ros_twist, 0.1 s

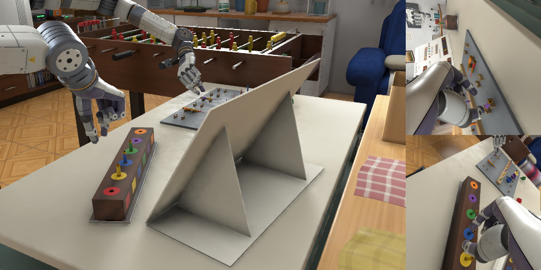R 397 -241 134, 0 0 -100, 25 97 0, 10, tips 15 29 124, 15 64 125, 6 43 74, -10 40 66, -22 39 60. L 568 362 49, 63 -28 -72, 40 92 -1, 11, tips 15 -28 124, 15 -65 125, 6 -44 74, -10 -40 66, -21 -39 60. Base. Camera 651 -969 448, -5 92 -40, 100 5 0

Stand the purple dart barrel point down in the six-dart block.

right_twist: {linear: {x: 0.000, y: 0.000, z: 0.000}, angular: {x: 0.00, y: 0.00, z: 0.00}}
right_gripper: {position: 0.009}
right_thumb: {thumb_x: 0.000, thumb_y: 0.000, thumb_z: 0.000}
right_index: {index_x: 0.000, index_y: 0.000, index_z: 0.000}
right_middle: {middle_x: 0.000, middle_y: 0.000, middle_z: 0.000}
right_ring: {ring_x: 0.000, ring_y: 0.000, ring_z: 0.000}
right_little: {little_x: 0.000, little_y: 0.000, little_z: 0.000}
left_twist: {linear: {x: 0.006, y: 0.007, z: 0.002}, angular: {x: -0.04, y: -0.01, z: -0.05}}
left_gripper: {position: 0.011}
left_thumb: {thumb_x: 0.000, thumb_y: 0.000, thumb_z: 0.000}
left_index: {index_x: 0.000, index_y: 0.000, index_z: 0.000}
left_middle: {middle_x: 0.000, middle_y: 0.000, middle_z: 0.000}
left_ring: {ring_x: 0.000, ring_y: 0.000, ring_z: 0.000}
left_little: {little_x: 0.000, little_y: 0.000, little_z: 0.000}
cmd_vel: {linear: {x: 0.000, y: 0.000}, angular: {z: 0.00}}
